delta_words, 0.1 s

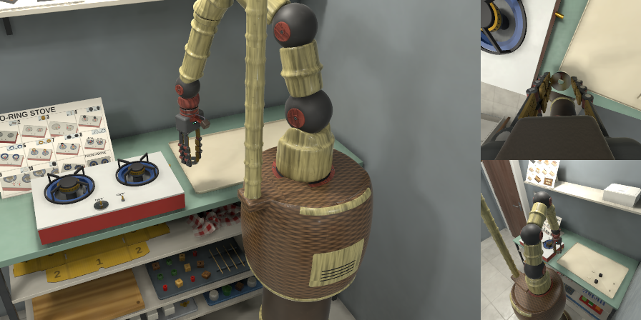R -166 933 1449, 1 100 1, 66 -1 75, 46. Base. Camera 1079, 0 55 84, 100 -1 0

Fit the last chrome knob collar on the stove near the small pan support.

R left 47 up 12 near 36 tipnear 1 close 7 B500500500
